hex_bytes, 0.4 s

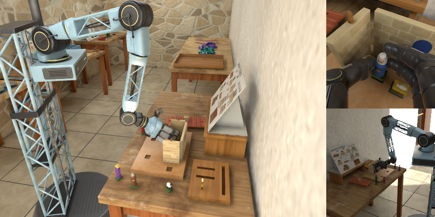R 51 702 1093, 84 52 15, 20 -4 -98, 16, tips 0 -20 176, 30 12 176, 0 19 179, -30 95 176. Camera 789, -1 45 90, 100 2 0

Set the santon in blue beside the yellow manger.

7F57FC7FB82681E7EEFE6800800800800800800800800800800800800
